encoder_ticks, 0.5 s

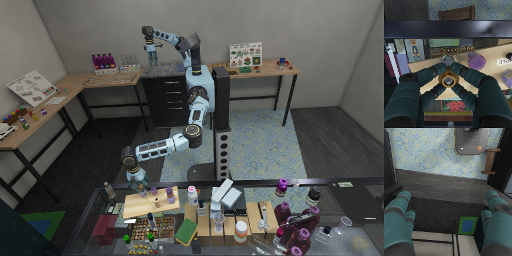R joints 169 57 -131 98 -49 115 125, 352 -317 1336, 0 0 -100, 0 100 0, 112, tips 19 -66 131, 19 66 131, -19 66 131, -19 -66 131. L joints 41 78 -39 73 -99 89 163, 433 577 981, 1 0 -100, -99 14 -1, 5, tips 20 11 129, 19 -10 130, -19 -10 130, -19 13 130. Torso joints 761. Base. Camera 161 1226 1786, -3 -81 -59, -99 9 -8
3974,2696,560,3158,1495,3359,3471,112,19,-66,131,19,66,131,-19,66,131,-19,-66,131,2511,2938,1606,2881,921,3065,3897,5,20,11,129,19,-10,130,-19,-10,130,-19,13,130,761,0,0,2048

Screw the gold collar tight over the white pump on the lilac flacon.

3972,2693,560,3156,1496,3358,3471,112,19,-66,131,19,66,131,-19,66,131,-19,-66,131,2513,2931,1605,2871,917,3063,3892,0,19,-1,124,19,10,120,-19,10,119,-19,-8,120,761,0,0,2048
